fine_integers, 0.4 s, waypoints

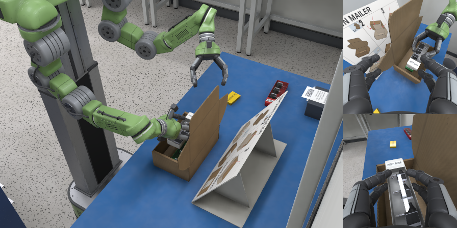R 518 -38 138, 17 80 -58, 98 -21 0, 30, tips 18 -25 145, 18 21 144, -18 33 146, -18 -34 147. L 537 107 249, 43 -66 -62, -84 -54 -2, 89, tips 18 52 147, 18 -52 147, -18 -52 147, -18 52 147. Base. Camera 1041 -869 1180, -41 58 -71, 85 53 -5
51831,-3764,13779,-18462,-14859,-9508,3011,1842,-2476,14479,1842,2135,14449,-1842,3305,14616,-1842,-3391,14654,53675,10700,24859,21991,-12171,10736,8861,1842,5226,14671,1842,-5235,14677,-1842,-5209,14665,-1842,5194,14663,0,0,0

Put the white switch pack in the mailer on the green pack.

52812,-3822,11403,-18461,-14861,-9510,2922,1842,-2455,14473,1842,2054,14375,-1842,2094,14415,-1842,-2124,14440,53663,10693,24863,21997,-12176,10729,8904,1842,5243,14669,1842,-5266,14675,-1842,-5241,14663,-1842,5229,14661,-4,1,-1
